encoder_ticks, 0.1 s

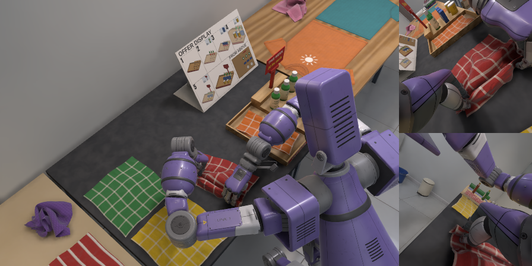R joints 132 2 -104 109 102 -21 -12, 287 244 20, -10 28 -95, -33 90 30, 0, tips 15 38 125, 21 50 126, 3 47 126, -12 47 122. L joints 108 74 -67 109 99 -82 -36, 454 307 19, -10 28 -95, -33 90 30, 0, tips 13 -41 125, 21 -53 126, 1 -50 127, -12 -47 122. Torso joints 274. Base. Camera -282 653 1256, 57 -29 -77, -48 -88 -3
3553,2070,863,3286,3203,1813,1915,0,15,38,125,21,50,126,3,47,126,-12,47,122,3282,2895,1289,3291,3177,1119,1634,0,13,-41,125,21,-53,126,1,-50,127,-12,-47,122,274,0,0,2048

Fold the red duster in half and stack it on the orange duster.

3568,2037,859,3268,3192,1810,1945,0,18,64,114,19,35,119,5,40,121,-12,47,122,3270,2922,1296,3283,3199,1128,1598,0,18,-68,114,20,-37,120,4,-39,122,-12,-47,122,274,0,0,2048
